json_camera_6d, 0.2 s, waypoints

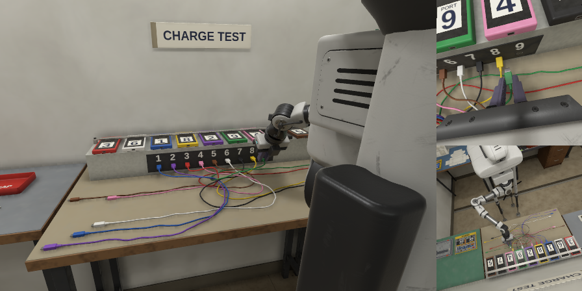R 168 45 919, -14 58 80, 97 -8 23, 15. Base. Camera 410, 0 -94 -33
{"arm": {"position": [0.168, 0.045, 0.919], "rotation": [-0.203, -0.807, 0.555, 0.969, -0.083, 0.233], "gripper": 0.015}, "base": [0.000, 0.000, 0.000]}

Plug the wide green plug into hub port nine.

{"arm": {"position": [0.196, 0.053, 0.937], "rotation": [-0.187, -0.809, 0.558, 0.974, -0.081, 0.210], "gripper": 0.000}, "base": [0.000, 0.000, 0.000]}
